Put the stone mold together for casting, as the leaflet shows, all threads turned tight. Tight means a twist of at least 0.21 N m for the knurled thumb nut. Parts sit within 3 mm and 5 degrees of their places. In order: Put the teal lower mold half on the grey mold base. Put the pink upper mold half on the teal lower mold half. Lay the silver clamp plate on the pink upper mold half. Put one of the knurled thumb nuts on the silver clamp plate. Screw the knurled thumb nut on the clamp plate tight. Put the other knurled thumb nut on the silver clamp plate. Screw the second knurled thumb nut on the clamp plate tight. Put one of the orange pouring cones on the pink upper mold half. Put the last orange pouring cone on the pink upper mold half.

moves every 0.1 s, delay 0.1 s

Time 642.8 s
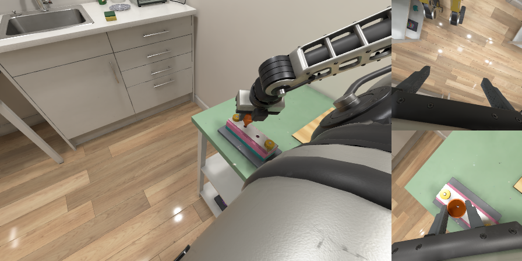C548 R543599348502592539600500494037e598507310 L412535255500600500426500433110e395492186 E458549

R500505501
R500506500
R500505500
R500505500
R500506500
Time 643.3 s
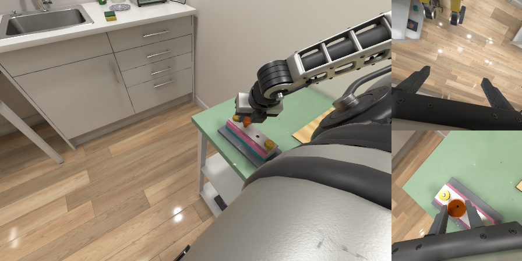C548 R543601349502592539600500494037e598509311 L412535255500600500426500433110e395492186 E458549

R500506500
R500506500
R500504500
hold
R500502499499500500500
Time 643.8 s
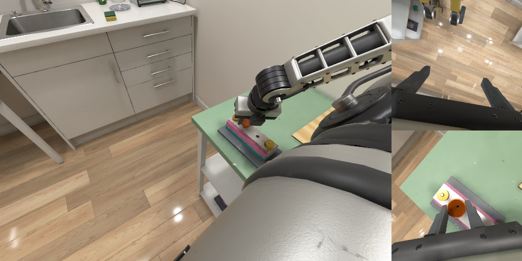C548 R543604349502592539600500494037e598511313 L412535255500600500426500433110e395492186 E458549

R500500500500500500500
hold
hold
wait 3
R500500500499500500518
hold
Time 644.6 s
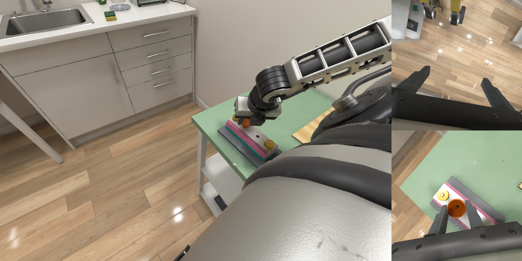C548 R543604349502592539600500494051e598511313 L412535255500600500426500433110e395492186 E458549

hold
hold
R500499500
R500491499
R502480500
R517474502
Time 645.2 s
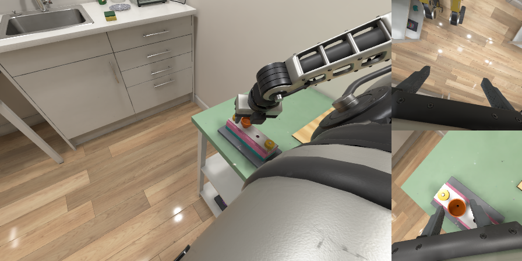C548 R543600348502592538600500494055e598507310 L412535255500600500426500433110e395491186 E458549

R535475503499499500500
R551485504496498499500
R560495505494497499497
R562500505494496499500
R562499505495495499500
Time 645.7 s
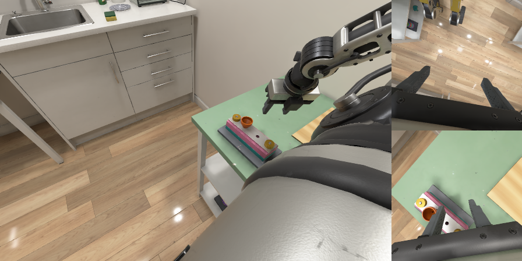C548 R566593350502594533600499498052e597489296 L412535255500600500426500433110e395492186 E458549

R563499504495495499500e508500481
R565500501494496498500e522517475
R564501495493495499500
R564501491493494499500
R564501487493494499500
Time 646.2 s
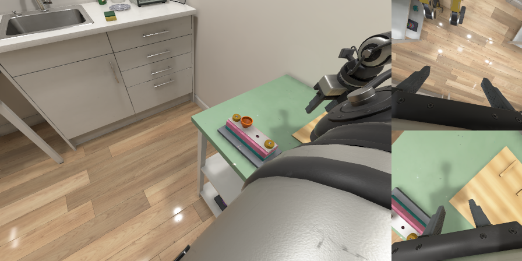C548 R600593350501597523600498506052e602491285 L412535255500600500426500433110e394492186 E458549

R563501483493495499500
R562500478494495499500
R561500474494495499500
R559500470494495499500e509518488
R558500467493495499500e508519490
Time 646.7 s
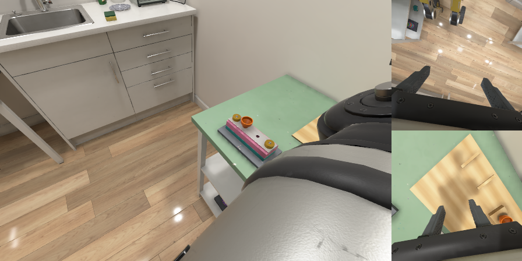C548 R633593339500599512599498515052e609501276 L412535255500600500426500433110e395492186 E458549

R557501465493495499500
R556502465494495499500
R551509468495496500500
R543519473496497500500
R530523482e505531507
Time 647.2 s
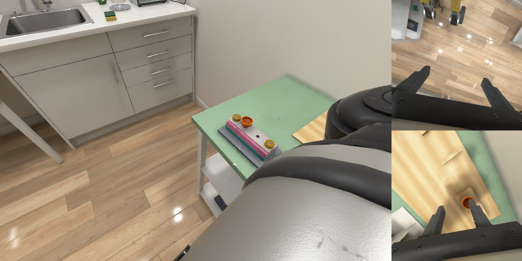C548 R664597320499600501597501523052e614516275 L412535255500600500426500433110e395492186 E458549

R518520490e503525503
R508512496
R503505499
hold
hold
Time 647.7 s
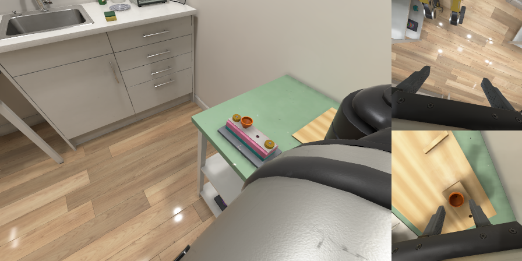C548 R668603317500600500597500524052e615524276 L412535255500600500426500433110e395492186 E458549

R500506501
R499513502
R499517502
R499517501
R500514500
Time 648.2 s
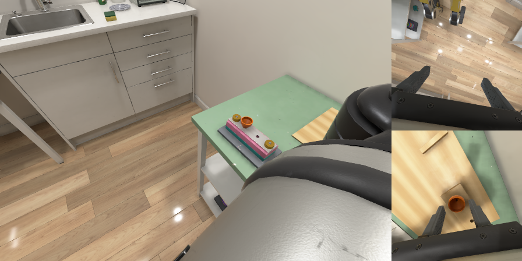C548 R668608318500600500597500524052e615526277 L412535255500600500426500433110e394492186 E458549

R500510500
R500506500
R500502500
hold
hold
R500500500500500500460
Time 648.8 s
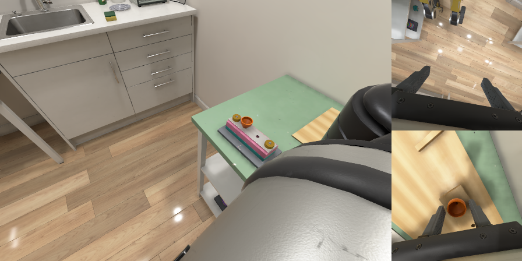C548 R668612318500600500597500524052e615530278 L412535255500600500426500433110e395492186 E458549

R500500500500500500460
R500500500500500500460
R500500500500500500490
R500494500500500500490
R500484500500500500490
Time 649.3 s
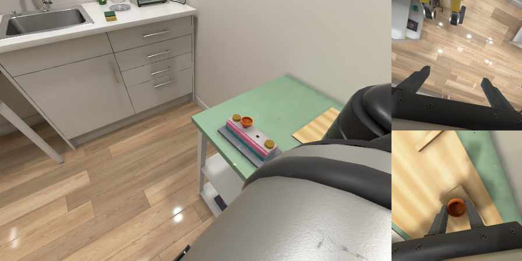C548 R668612318500600500597500524037e615530278 L412535255500600500426500433110e395492186 E458549

R498470501
R495456503
R484454509
R467463520
R453478529500498500500
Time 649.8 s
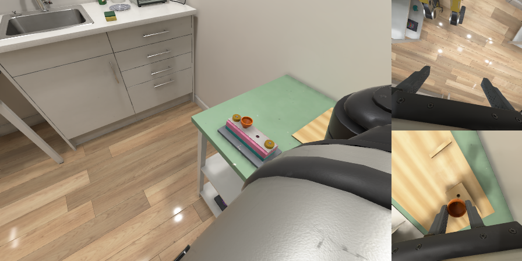C548 R665595320500600500597500524037e614516275 L412535255500600500426500433110e395492186 E458549

R446491533500496500500e494478503
R444499533500495501500
R444501533500494501500
R442501530500493501500
R440500526500492500500
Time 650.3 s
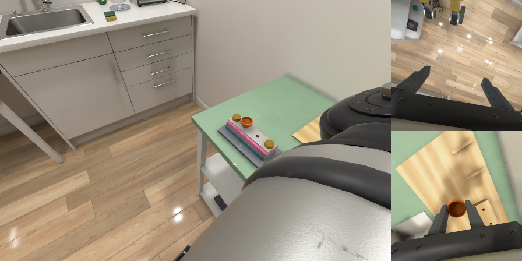C548 R638590336500600500595500531037e610504277 L412535255500600500426500433110e394491186 E458549

R438500520500493500500e494491512
R437500514500493501500
R436500508500493501500
R436500501500493501500
R435500495500493501500
